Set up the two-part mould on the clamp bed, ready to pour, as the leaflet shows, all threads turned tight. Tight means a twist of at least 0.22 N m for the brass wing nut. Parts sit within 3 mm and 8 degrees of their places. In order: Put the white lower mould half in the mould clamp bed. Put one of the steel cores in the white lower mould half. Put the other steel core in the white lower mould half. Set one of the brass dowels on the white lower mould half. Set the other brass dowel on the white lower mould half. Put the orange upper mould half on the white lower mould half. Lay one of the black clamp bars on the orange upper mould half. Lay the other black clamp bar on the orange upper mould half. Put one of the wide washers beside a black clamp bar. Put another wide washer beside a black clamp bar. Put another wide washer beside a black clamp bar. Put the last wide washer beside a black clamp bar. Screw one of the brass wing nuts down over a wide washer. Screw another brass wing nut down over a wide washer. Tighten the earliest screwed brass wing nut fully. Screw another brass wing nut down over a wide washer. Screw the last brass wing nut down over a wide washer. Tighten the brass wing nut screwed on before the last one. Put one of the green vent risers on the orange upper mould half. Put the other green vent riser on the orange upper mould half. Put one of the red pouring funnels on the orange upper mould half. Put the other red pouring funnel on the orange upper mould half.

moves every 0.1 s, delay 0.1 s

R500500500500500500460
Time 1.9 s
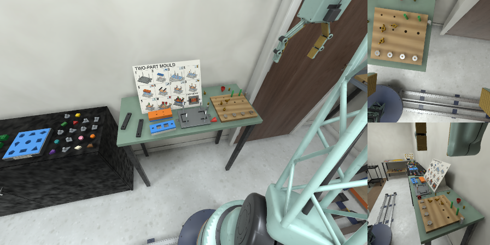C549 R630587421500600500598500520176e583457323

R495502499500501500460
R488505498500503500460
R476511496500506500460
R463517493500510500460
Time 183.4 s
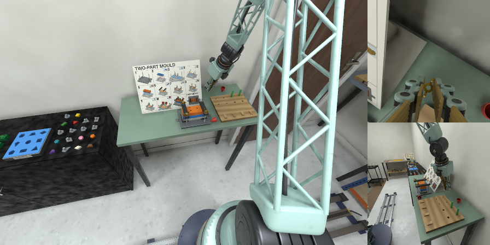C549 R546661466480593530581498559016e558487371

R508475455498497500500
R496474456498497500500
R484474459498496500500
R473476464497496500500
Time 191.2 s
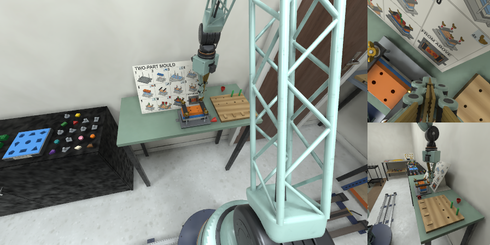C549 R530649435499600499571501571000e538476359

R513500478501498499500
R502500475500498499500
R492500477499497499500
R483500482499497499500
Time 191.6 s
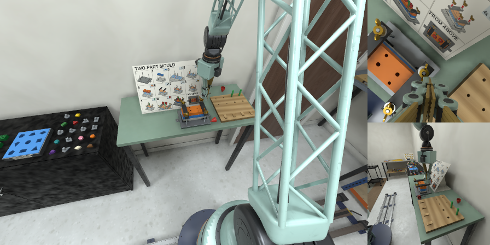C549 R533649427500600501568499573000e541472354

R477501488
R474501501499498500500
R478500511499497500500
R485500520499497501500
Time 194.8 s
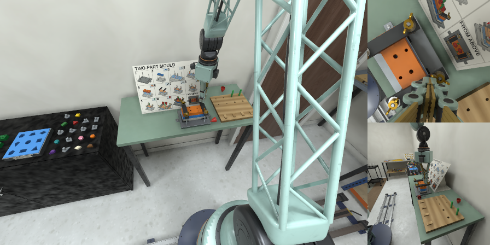C549 R528650423500600502544498590000e538470352

R481501517499497501500
R491501523499497501500
R501501525
R511500523501498501500
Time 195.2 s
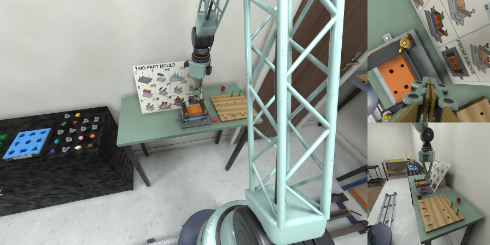C549 R522650430501600499540501592000e533474355

R518500517502497501500
R524500506501497501500
R524500496501498500500
R521500486501498499500
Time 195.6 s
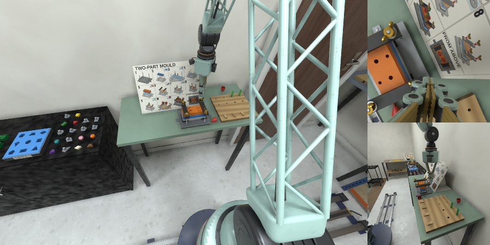C549 R530650435499600499537501593000e538476359

R512500479501497499500
R502500475
R493500477500498499500
R484500479498497499500
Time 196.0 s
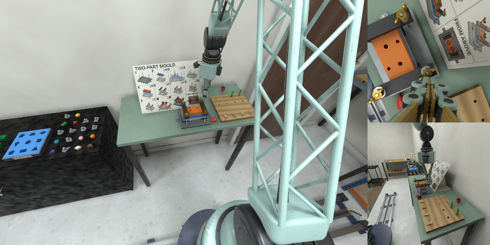C549 R533650427500600502534498594000e541472354

R478500489498497500500
R475501500498497500500
R478499505
R488496504
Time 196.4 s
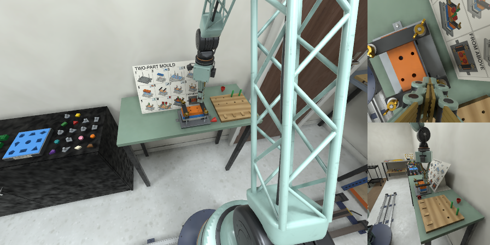C549 R524650424501600501530499595000e536471352

R499492502
R505489504
R508490508500500501534
R511494511
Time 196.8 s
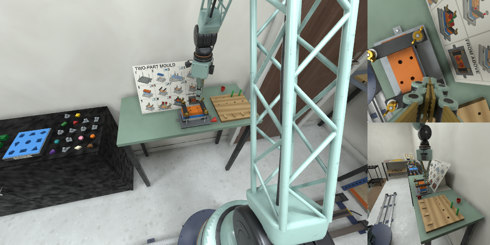C549 R524646426500600500530500596000e535471351

R511499511
R507503507
R503503503
hold
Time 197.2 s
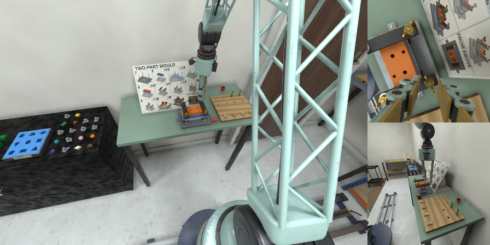C549 R528646429499600500530501595034e538471353

hold
hold
R500505500
R500510500
R500512500
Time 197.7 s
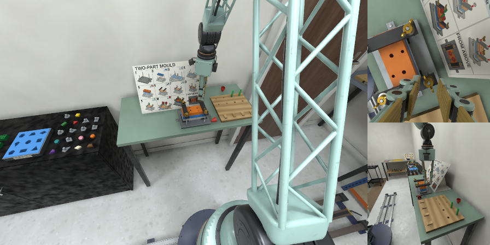C549 R528647429500600500530500595034e537472354

R500510500
R500508500
R500506500
hold
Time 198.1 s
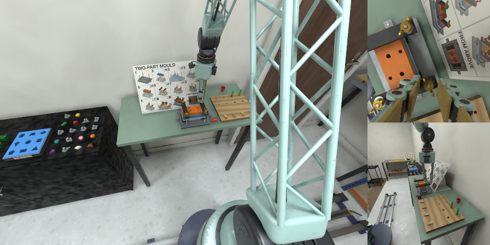C549 R528651429500600500530500595034e537474356

hold
R500500500500500500474
hold
hold
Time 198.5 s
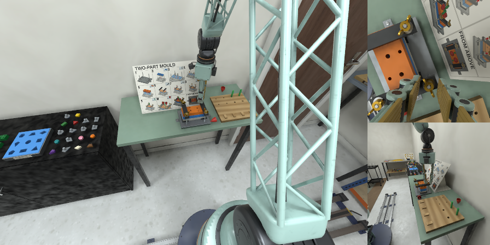C549 R528652429500600500530500595033e537474357

hold
hold
hold
R500499500500502500500
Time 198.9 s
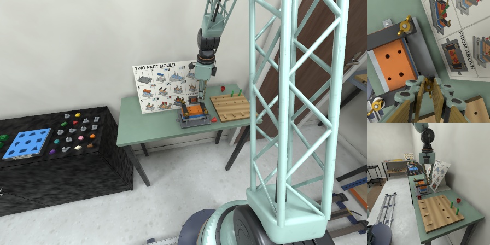C549 R528652429500600500530500596016e537475357

R500499500500515500500
R500499500500529500500
R500499500500535500500
R500499499500535500500
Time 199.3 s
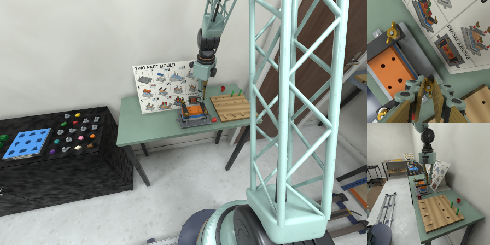C549 R528652429500600500556500583016e537475357

R500499499500535500500
R500499499500535500500
R500499499500536500500
R500499499500536500500
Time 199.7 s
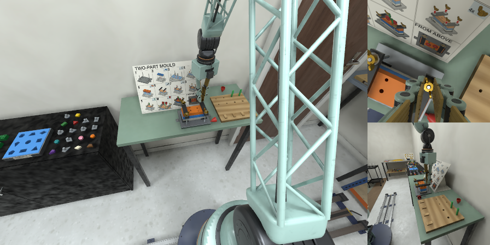C549 R528652430500600500590500543016e537475357

R500499499500535500500
R500499499500535500500
R500499499500536500500
R500499499500534500500
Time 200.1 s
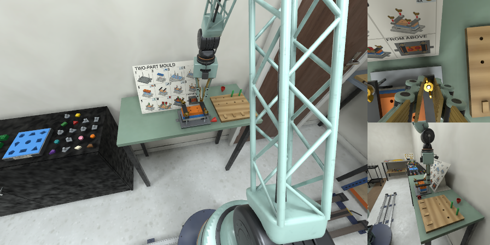C549 R528652430500600500600500490016e537475357

R499499499500526500500
R499499499500517501500
R499499499500513501500
R499499499500512501500
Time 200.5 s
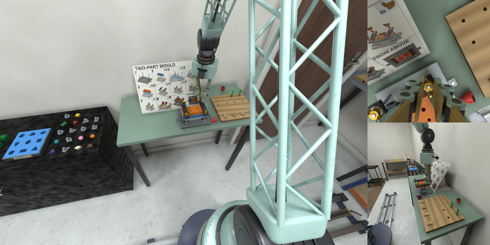C549 R528652430500600500590500457016e537475357

R499499499500512500500
R499499499500513500500
R499499499500513501500
R499499499500513501500
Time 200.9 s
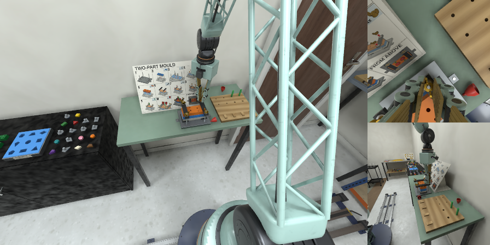C549 R528652430501600500581499442016e537475357

R499499499500513501500
R499499499500513501500
R499499499500514501500
R500500500500498500500
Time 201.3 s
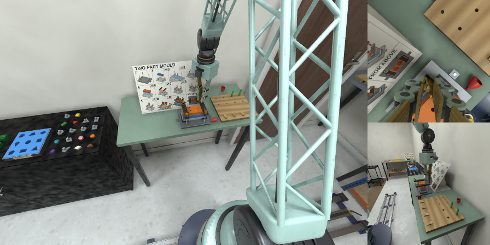C549 R528652429501600500570499429016e537475357

R500500500500492500500
hold
hold
hold
R500500500500499500516
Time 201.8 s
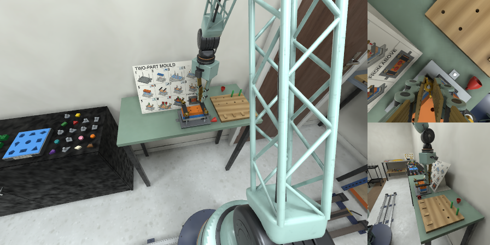C549 R528652430501600500573499431016e537475357

hold
hold
hold
R500497500
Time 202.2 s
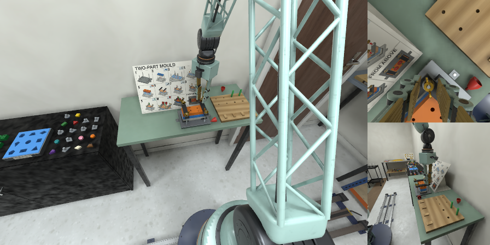C549 R528652430501600500573499432032e537475357

R500487500
R500478499500499501500
R500481497500495501500
R501490495500491500500
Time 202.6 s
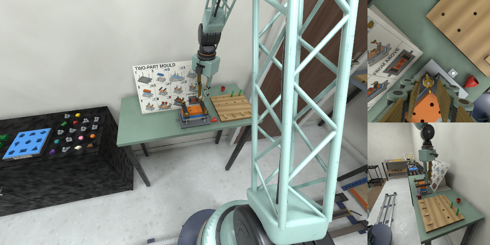C549 R528646429500600500574500433032e537472354

R502497490500486500503
R503497486500483500500
R503497485500482500500
R503498485499482500500
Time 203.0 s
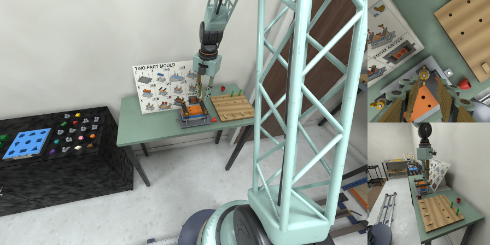C549 R529644425500600501587501451035e538469350

R503499485499482500500
R503499485499482500500
R503500485499482499500
R503500485500482499500
